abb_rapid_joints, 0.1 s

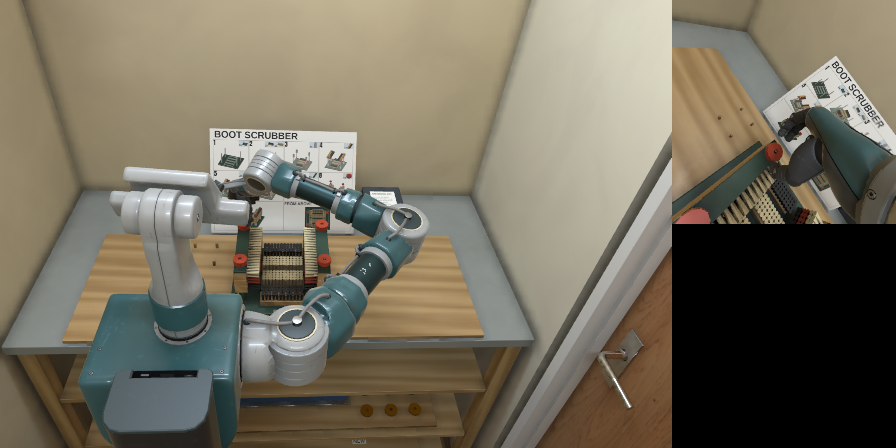R joints 90 42 -82 107 69 -69 42, 565 -39 185, 0 0 -100, 89 45 0, 43, tips 14 18 124, 24 76 125, 6 75 125, -10 40 64, -22 39 59. Torso joints 683. Base. Camera -424 -153 996, 76 -9 -64, -6 -100 7
MoveAbsJ [90.2,41.9,-81.8,107.4,68.5,-69.2,41.8], vmax, fine, tool0;
g_MoveTo 42.6;
Set_thumb [14.4,17.9,123.9];
Set_index [24.0,75.5,124.9];
Set_middle [6.2,75.4,125.1];
Set_ring [-9.7,40.2,63.8];
Set_little [-21.6,38.7,58.7];
Set_torso [682.6];
Set_base [0.0,0.0,0.0];

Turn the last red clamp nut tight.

MoveAbsJ [95.1,42.6,-79.9,109.8,73.4,-73.5,42.7], vmax, fine, tool0;
g_MoveTo 59.6;
Set_thumb [15.1,9.6,123.8];
Set_index [24.2,84.5,124.9];
Set_middle [6.2,84.3,125.0];
Set_ring [-9.7,40.2,65.8];
Set_little [-21.5,38.7,58.8];
Set_torso [683.9];
Set_base [-0.1,0.1,0.0];
